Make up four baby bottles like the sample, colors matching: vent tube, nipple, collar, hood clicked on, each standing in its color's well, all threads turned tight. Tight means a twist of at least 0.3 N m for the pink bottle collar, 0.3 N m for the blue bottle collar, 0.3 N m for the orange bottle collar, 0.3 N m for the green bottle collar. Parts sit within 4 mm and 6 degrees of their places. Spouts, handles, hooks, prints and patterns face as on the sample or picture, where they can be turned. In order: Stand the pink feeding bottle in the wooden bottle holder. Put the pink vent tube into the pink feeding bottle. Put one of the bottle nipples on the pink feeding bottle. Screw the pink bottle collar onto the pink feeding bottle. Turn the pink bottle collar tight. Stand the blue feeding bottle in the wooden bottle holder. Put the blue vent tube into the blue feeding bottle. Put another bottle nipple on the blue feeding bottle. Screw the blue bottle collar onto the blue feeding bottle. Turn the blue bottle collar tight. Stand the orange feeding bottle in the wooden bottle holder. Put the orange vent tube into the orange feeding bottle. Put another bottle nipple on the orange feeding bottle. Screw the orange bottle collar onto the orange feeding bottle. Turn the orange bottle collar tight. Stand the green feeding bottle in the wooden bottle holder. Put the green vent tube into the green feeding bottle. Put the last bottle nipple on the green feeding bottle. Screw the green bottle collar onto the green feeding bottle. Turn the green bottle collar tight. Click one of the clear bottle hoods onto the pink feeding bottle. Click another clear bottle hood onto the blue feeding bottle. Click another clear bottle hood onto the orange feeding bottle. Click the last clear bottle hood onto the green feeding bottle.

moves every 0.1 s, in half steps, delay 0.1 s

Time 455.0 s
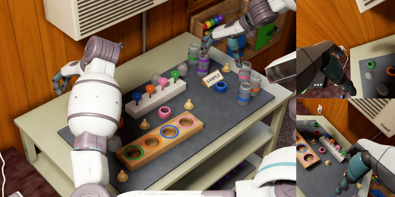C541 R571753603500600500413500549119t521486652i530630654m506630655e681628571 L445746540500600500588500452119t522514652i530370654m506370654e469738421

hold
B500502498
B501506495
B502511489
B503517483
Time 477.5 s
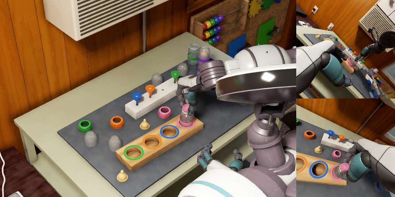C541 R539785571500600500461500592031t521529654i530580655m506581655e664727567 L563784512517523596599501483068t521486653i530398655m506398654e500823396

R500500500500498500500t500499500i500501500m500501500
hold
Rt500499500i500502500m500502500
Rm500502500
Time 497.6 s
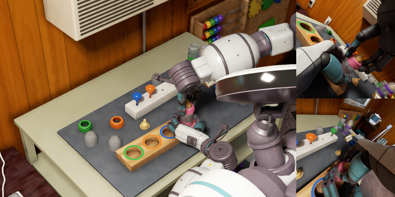C541 R540786572498600501562500578043t521524653i530588655m506588654e626702577 L538799569503523597600500497044t521475653i529410655m506410655e499816428

R498502500499570494500e426430497 Le500500500
R500502500499540496500
R500502500498516498500
hold
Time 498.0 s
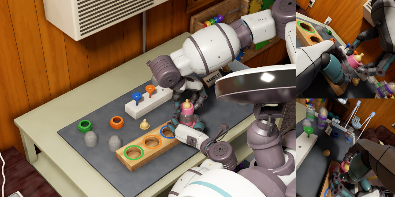C541 R540786572500600502589499546043t520524653i530588655m506588654e617694577 L537799569503523597600500497044t521475653i529410655m505410654e499816428

hold
R500502498498498500500t503525495i500485497m500492498e498492498
R500502498500496500500t501507499i500496499m500497499
Rt500499500i499500500m501500500
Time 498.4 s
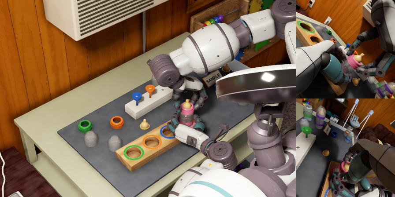C541 R540786572500600502589499546043t521524653i530588655m506588654e617693576 L538799569503523597600500497044t521475653i529410655m506410654e499816428

Ri500501500m500501500
Rt500499500
Ri500501500m500501500
R498498500498494500500t500497500i500503500m500503500
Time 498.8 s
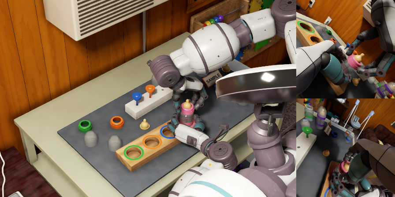C541 R540786572500600502588499547048t521522653i530591655m506590654e617693576 L538799569503523597600500497044t521475653i529410655m506410654e499816428

R498494500498486500500t500494500i500507500m500508500
R500492500498470500500t501493500i500510500m500511500
R500492498500454500500t501496500i500506500m500507500
R500492498500428500500t501499500m500502500e544480495
